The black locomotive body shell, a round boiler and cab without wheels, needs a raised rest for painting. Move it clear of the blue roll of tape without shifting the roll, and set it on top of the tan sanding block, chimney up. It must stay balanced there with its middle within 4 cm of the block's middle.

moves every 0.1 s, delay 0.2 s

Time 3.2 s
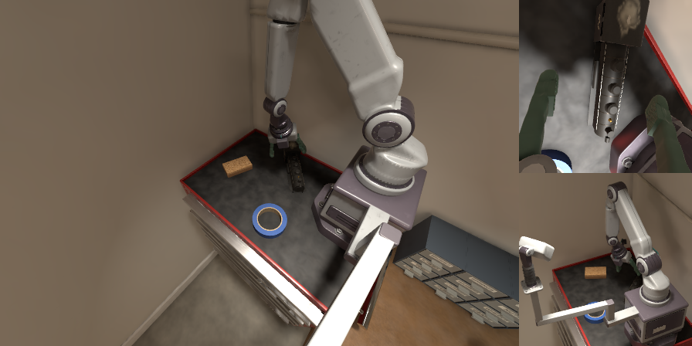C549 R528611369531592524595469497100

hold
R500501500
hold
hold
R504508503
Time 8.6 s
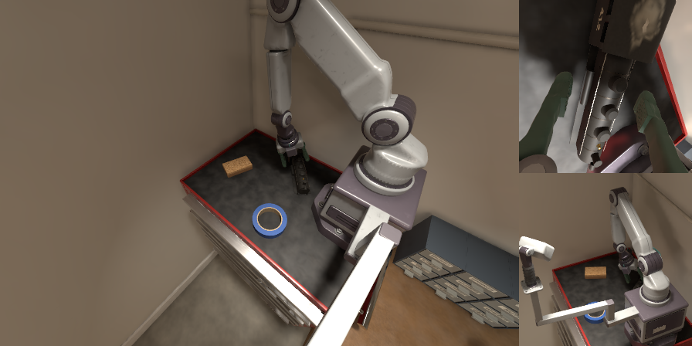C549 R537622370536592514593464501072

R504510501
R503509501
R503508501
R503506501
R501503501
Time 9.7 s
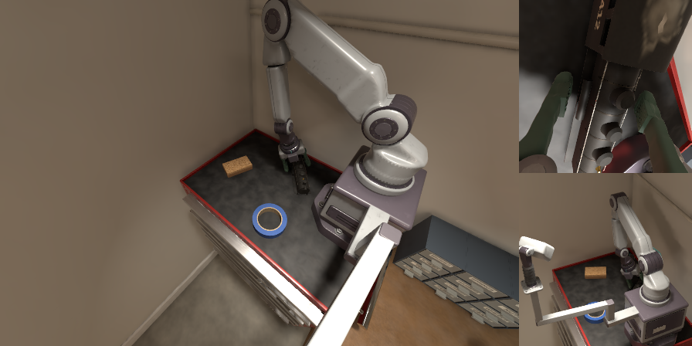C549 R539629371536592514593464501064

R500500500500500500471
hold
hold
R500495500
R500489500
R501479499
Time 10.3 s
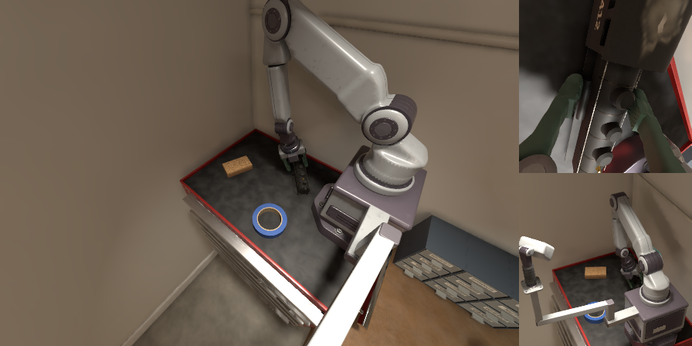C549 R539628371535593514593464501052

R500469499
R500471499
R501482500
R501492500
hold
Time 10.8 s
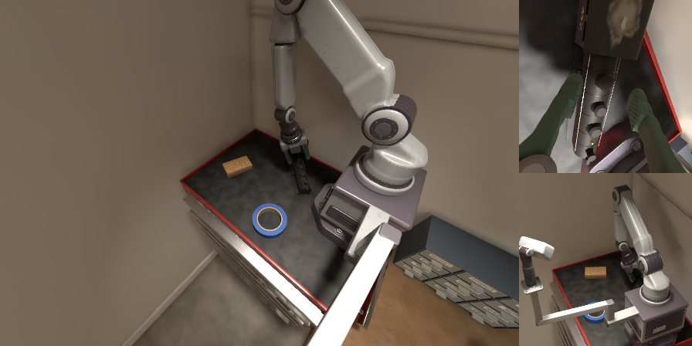C549 R539616371535592514593464501052

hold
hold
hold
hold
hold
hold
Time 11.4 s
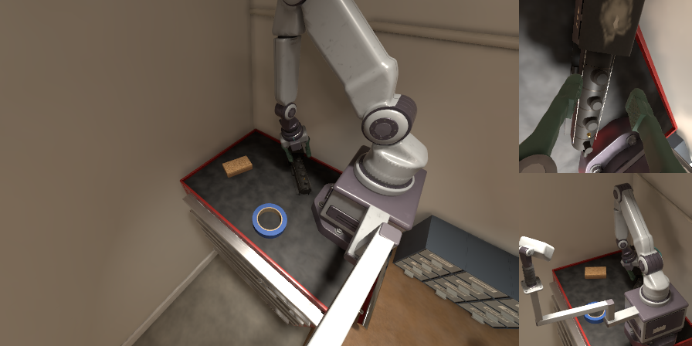C549 R539615371536592514593464501042

hold
R500500500500500500540
R500500500500500500540
R500500500500500500540
R500500500500500500530
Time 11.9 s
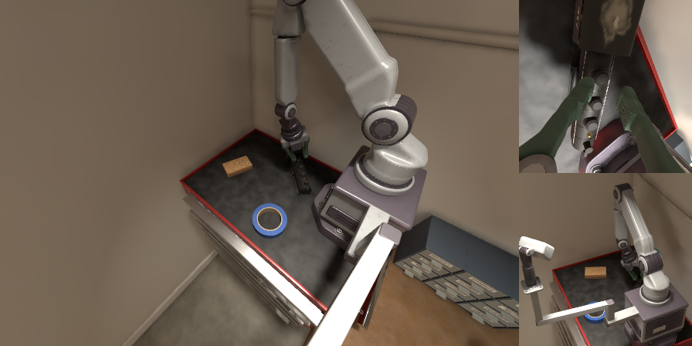C549 R539615371536592514593464501041

hold
hold
hold
R499504500499500500500
R498509499497499500500
R498514499496499500500
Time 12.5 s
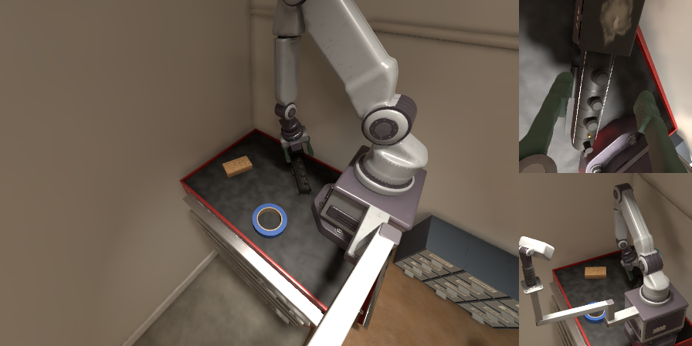C549 R539616371536592513593464501071

R498516499495499500500
R499516499495499500500
R500515499496499500500
R501513500497499500500
R500511500
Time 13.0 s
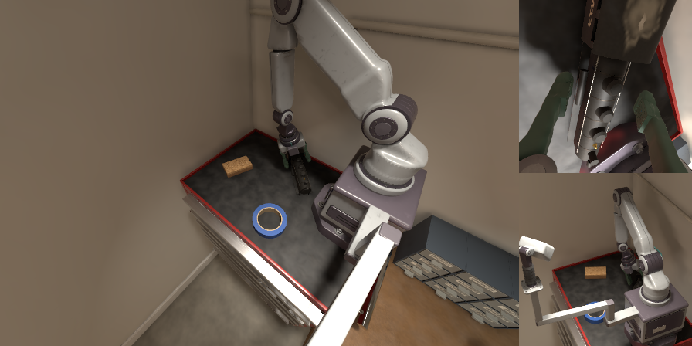C549 R539625370536593506593464507071

R500508500
R501506500
R501505500
R500503500
hold
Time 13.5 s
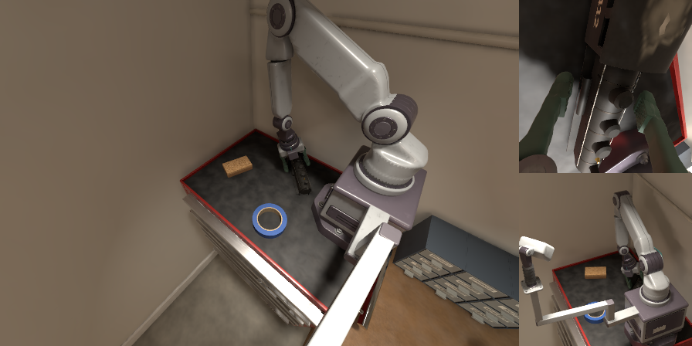C549 R539629370536593505593464507071

hold
R500500500500500500460
R500500500500500500460
R500500500500500500460
R500500500500500500467
hold
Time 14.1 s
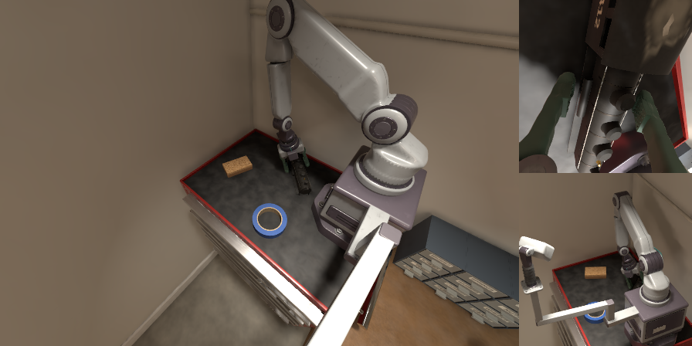C549 R539629370536593505593464507052

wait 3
R500495500
R500489500
R501479500
R501469500
R500471499
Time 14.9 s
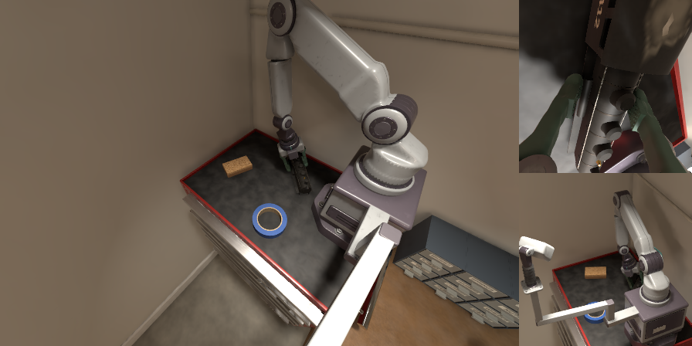C549 R539626370535593505593464507052

R500479499
R501488500
hold
hold
hold
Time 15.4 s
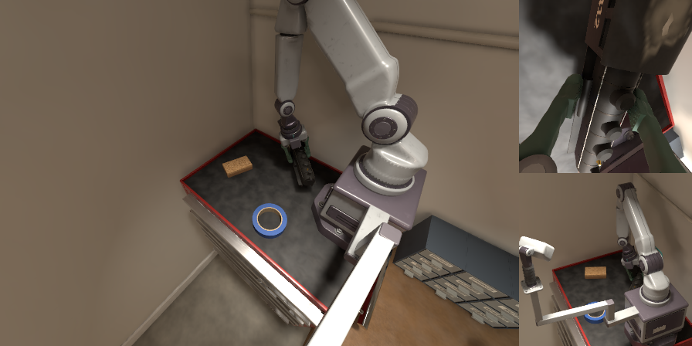C549 R539615370535593505593464507052

hold
R493499500500496500500
R486499500500490500500
R479498500500484499500
R474498500500480500500
R469499500500476500500
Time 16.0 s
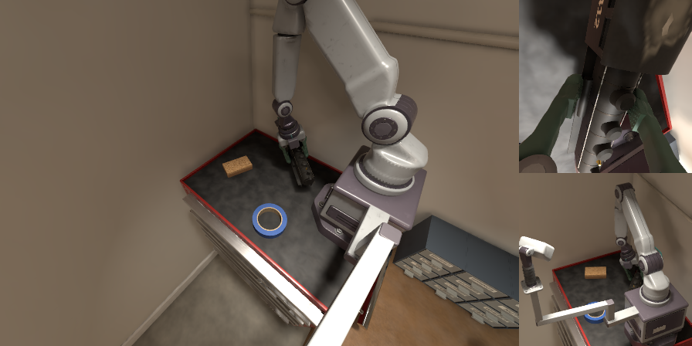C549 R533615370535593510591464521052

R467499501500472500500
R467499501500471500500
R468499500500472500500
R468499500500472500500
R469498500500471501500
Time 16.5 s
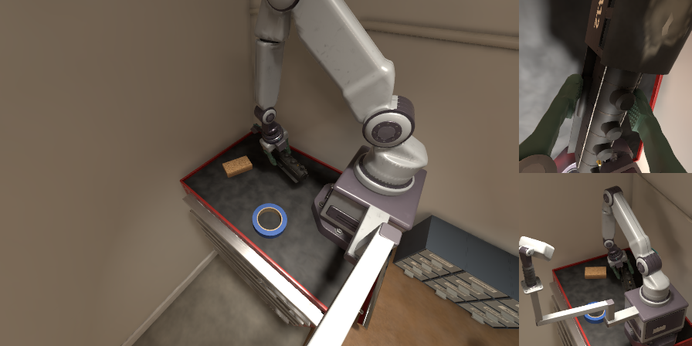C549 R517616370527593524572464560052

R470498500500471500500
R469498500500471500500
R469499499500471500500
R468498499500472501500
R468498499500472500500
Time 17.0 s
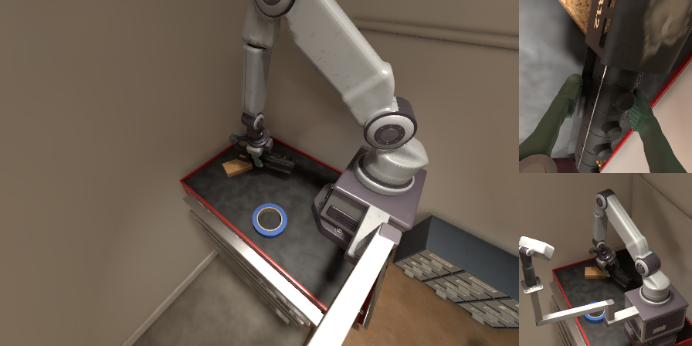C549 R498616370507594535523465591052

R467498499500471500500
R465499499500471501500
R465500499500473501500
R471502499500478500500
R477505499500483500500
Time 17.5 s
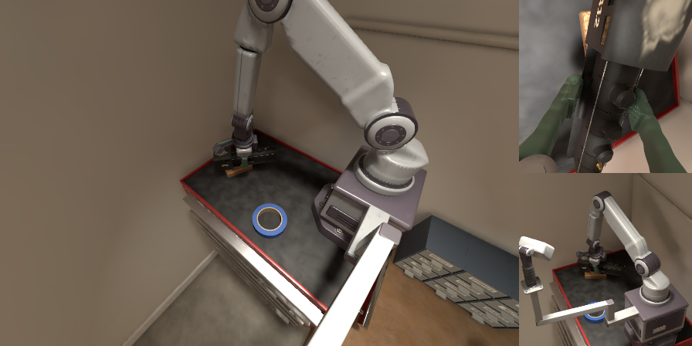C549 R480617370488594533472465590052

R486510499500490500500
R494515500
R499511500
R501499499
R501499499499500499500
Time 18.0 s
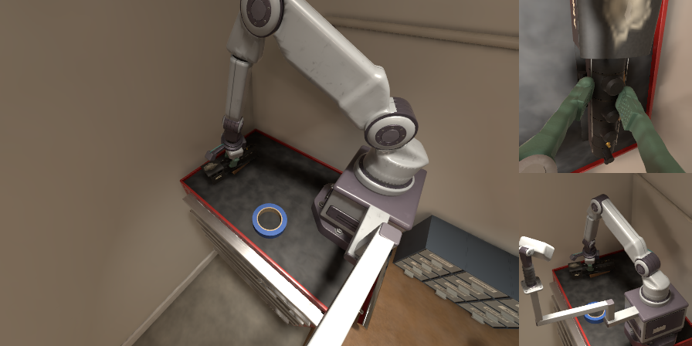C549 R473620370482593531458464583029

hold
R501501500
hold
R501501500500501500540
R501501500500500500540
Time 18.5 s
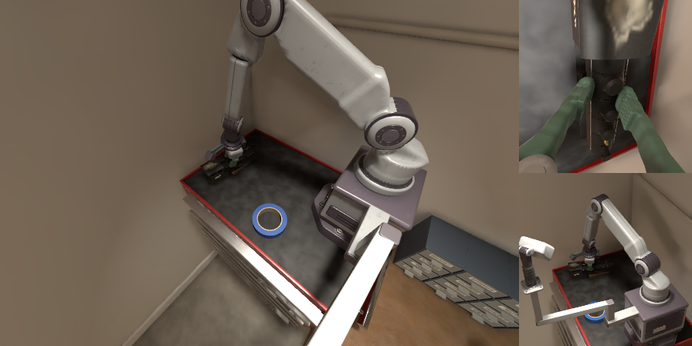C549 R473619370483594530457465583027

R501500500500500500537
hold
hold
hold
R500501500500498500500
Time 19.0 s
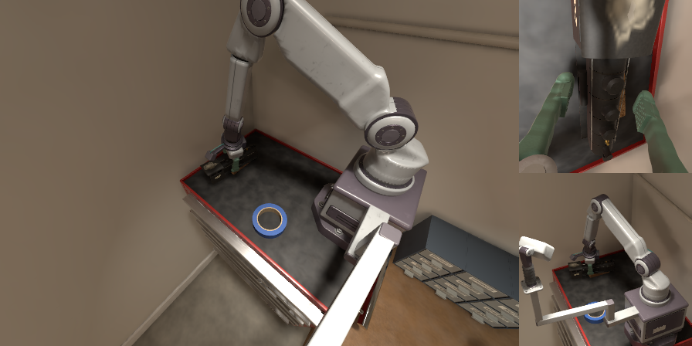C549 R473620370483594530458465584070

R499504499500493500500
R499507499500489499500
R499508500501488499500
R499508500501489499500
R499508500
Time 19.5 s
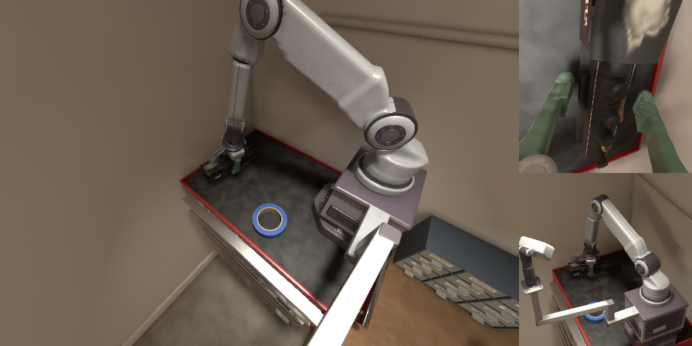C549 R473622369480594528446465576070

R499506500500498500500
R500504500
hold
hold
R500500500500500500460
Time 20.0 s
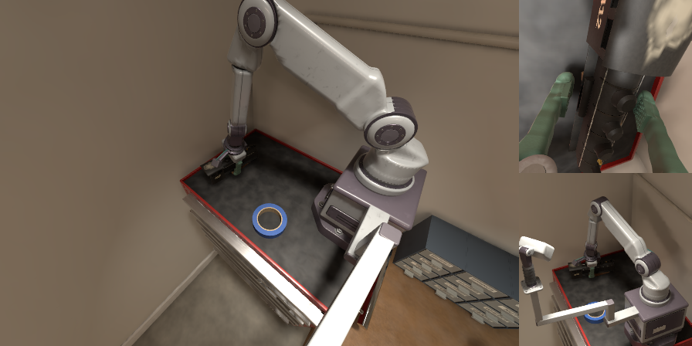C549 R473625369479594527441465573070

R500500500500500500460
R500500500500500500463
hold
hold
hold
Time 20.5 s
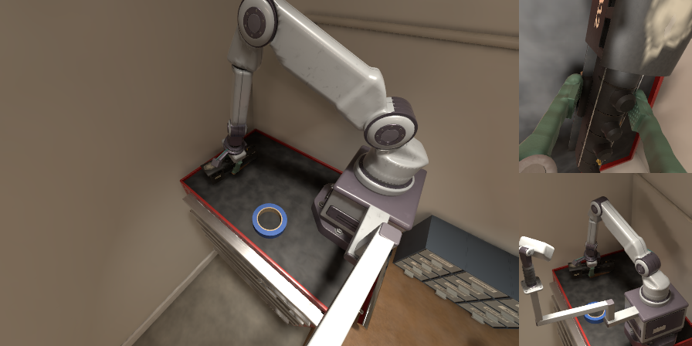C549 R473625369479594527441466573051

R500498500
R500496500
R500494502501499501500
R501493504500497501500
R503494508500494500500
R504496510500491500500
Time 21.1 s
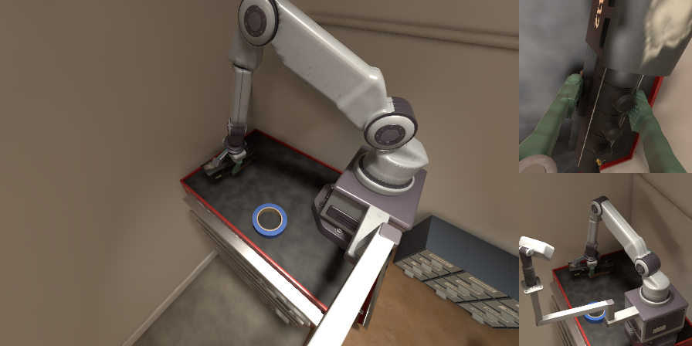C549 R473624370478594526440466572051

R504496510500491500500
R504498509500493500500
R503501506500495500500
R502503502
R501502501
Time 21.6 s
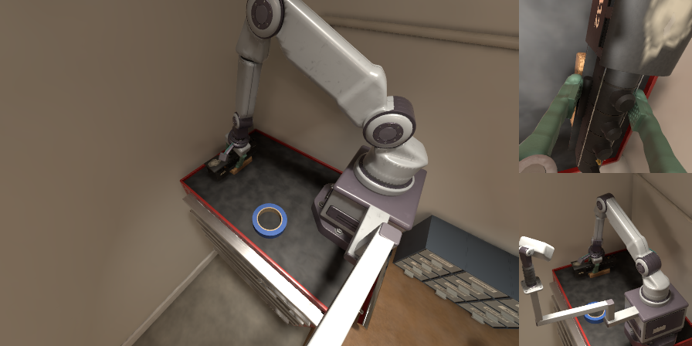C549 R475624375475594522430467563051

R500501500
hold
hold
R500498500
hold
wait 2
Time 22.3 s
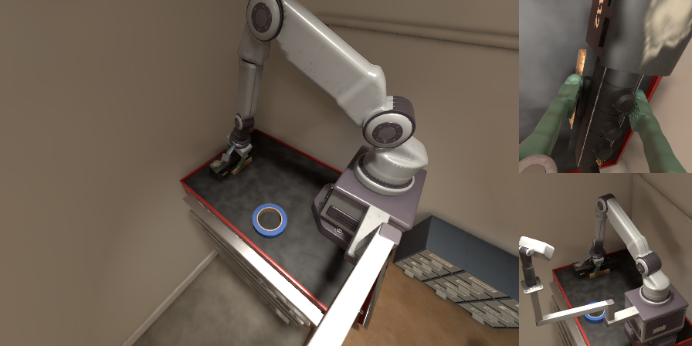C549 R475625375475594522429467562051

R500500500500500500510
hold
hold
hold
hold
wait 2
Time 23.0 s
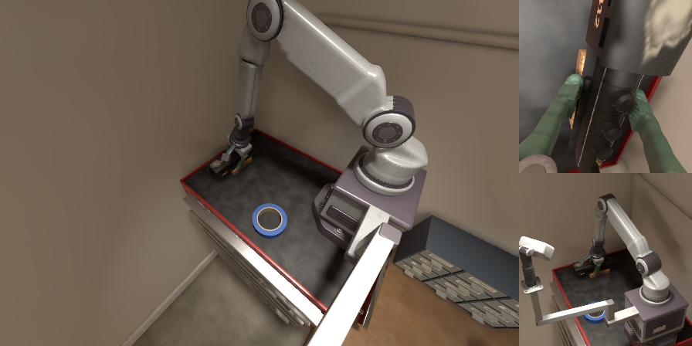C549 R475625375475594522429467563061

hold
R500497499
R502491498
R504482496501500500510
R507472494
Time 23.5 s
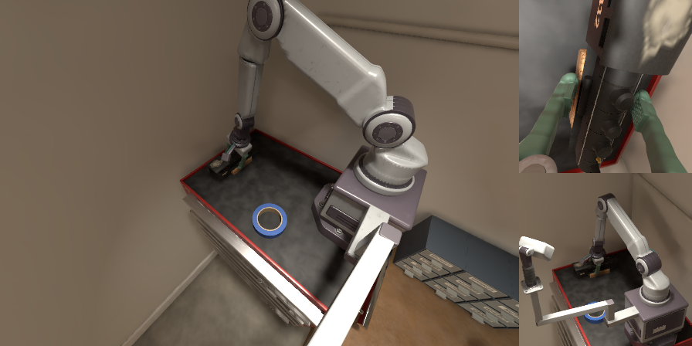C549 R476623375475594522429467563061

R507468494
R506474495
R504482497
R503485498
R504485497
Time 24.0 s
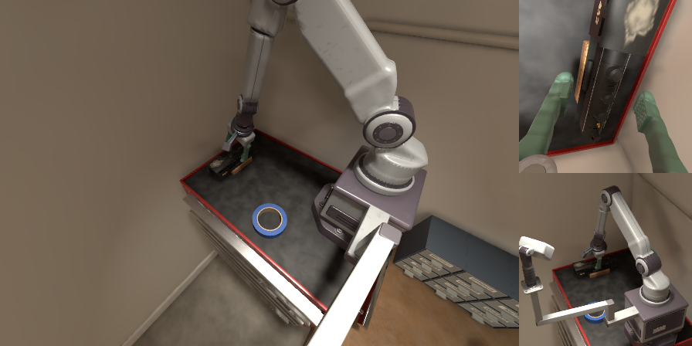C549 R479609372475594523429466562071

R504485497
R503485498
R502485498
R502486497
R503489497
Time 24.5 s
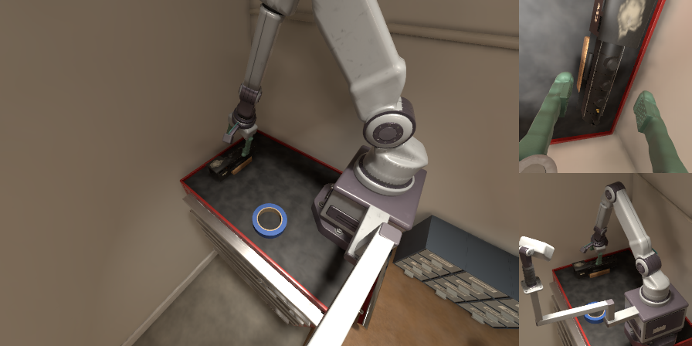C549 R480600371474594523430465562071

hold
R500499500
hold
hold
hold
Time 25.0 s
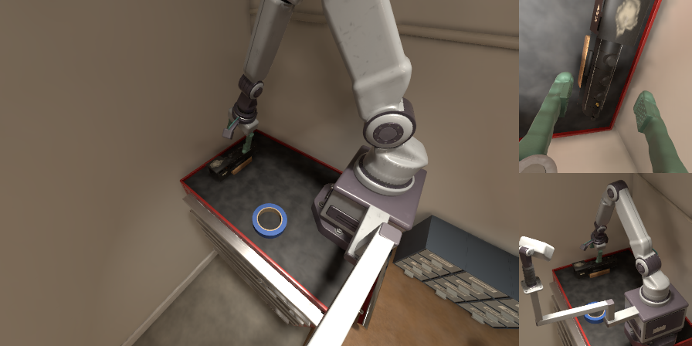C549 R481597370475594523429466562071

hold
hold
hold
hold
hold
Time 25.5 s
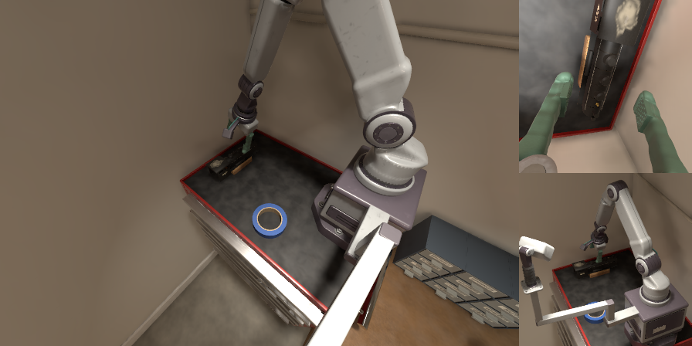C549 R481597370475594523429466562071

hold
hold
hold
hold
hold
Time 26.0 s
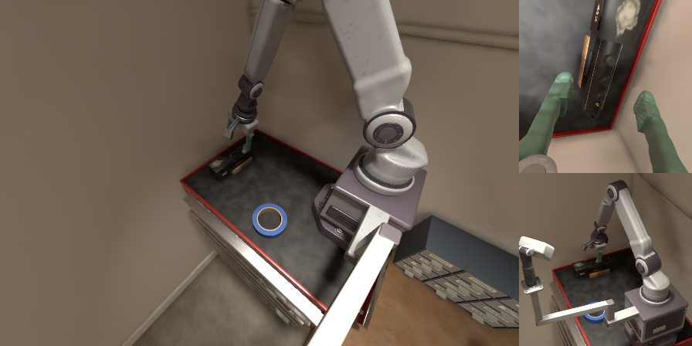C549 R481597370475594523429466562071

done
